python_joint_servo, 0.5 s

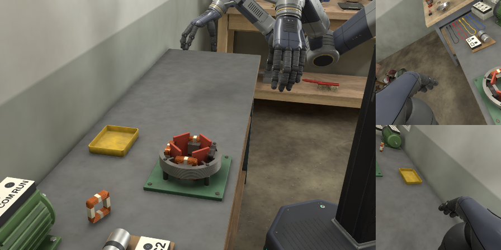R joints 44 24 -13 106 39 -92 -20, 488 -314 1001, 13 19 -97, 98 14 16, 96, tips 15 -12 123, 21 106 124, 4 106 125, -13 107 122, -28 104 102. L joints -53 54 47 106 -76 -103 41, 471 201 1073, 10 -7 -99, -31 -95 4, 96, tips 15 12 123, 21 -106 124, 4 -106 125, -13 -107 122, -28 -104 102. Torso joints 637. Base. Camera 921 1000 1394, -25 -85 -46, -96 28 1
right.servo_j([0.762, 0.421, -0.228, 1.856, 0.677, -1.611, -0.356])
right.gripper.move(0.096)
right.move_thumb(0.015, -0.012, 0.123)
right.move_index(0.021, 0.106, 0.124)
right.move_middle(0.004, 0.106, 0.125)
right.move_ring(-0.013, 0.107, 0.122)
right.move_little(-0.028, 0.104, 0.102)
left.servo_j([-0.927, 0.934, 0.827, 1.842, -1.331, -1.800, 0.707])
left.gripper.move(0.096)
left.move_thumb(0.015, 0.012, 0.123)
left.move_index(0.021, -0.106, 0.124)
left.move_middle(0.004, -0.106, 0.125)
left.move_ring(-0.013, -0.107, 0.122)
left.move_little(-0.028, -0.104, 0.102)
torso.move(0.637)
base.move(0.000, 0.000, 0.000)

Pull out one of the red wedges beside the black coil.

right.servo_j([0.755, 0.423, -0.233, 1.856, 0.669, -1.608, -0.348])
left.servo_j([-0.919, 0.935, 0.832, 1.838, -1.324, -1.795, 0.703])
base.move(0.009, 0.021, -0.084)
